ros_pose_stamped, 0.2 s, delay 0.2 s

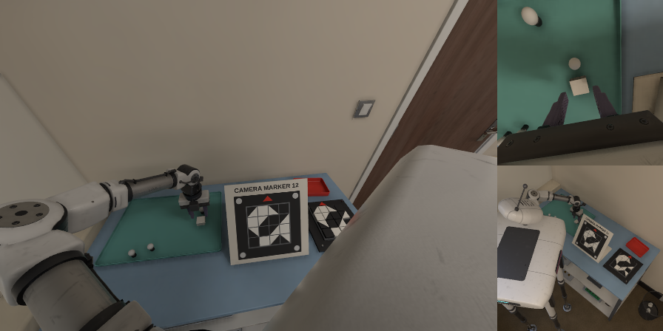R 716 -184 61, 0 0 -100, -51 -86 0, 47. Base. Head -40 37. Camera 236 -56 664, 61 -52 -60, -65 -76 0
pose: {position: {x: 0.7163, y: -0.1841, z: 0.0614}, orientation: {x: 0.964, y: -0.265, z: 0.000, w: 0.001}}
gripper: {position: 0.0469}
base: {forward: 0.0000, left: 0.0000, turn_left: 0.000}
head: {pan: -0.706, tilt: 0.645}

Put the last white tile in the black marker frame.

pose: {position: {x: 0.7162, y: -0.1838, z: 0.0509}, orientation: {x: 0.965, y: -0.262, z: 0.000, w: 0.002}}
